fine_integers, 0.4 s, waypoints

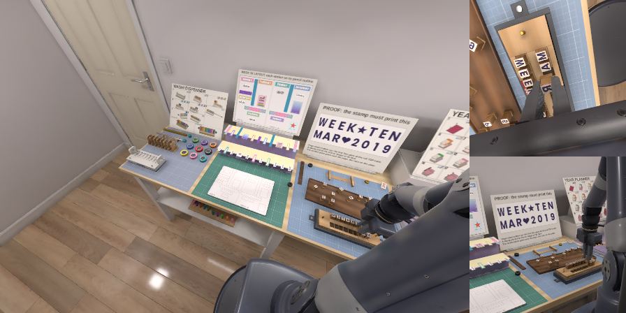R 382 -193 76, 1 0 -100, -100 2 -1, 14. Base. Camera 16 181 686, 65 24 -72, 35 -94 0
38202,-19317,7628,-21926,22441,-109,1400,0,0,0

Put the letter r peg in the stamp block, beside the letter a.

38017,-19086,6367,-21863,22513,-144,1,-2,18,1
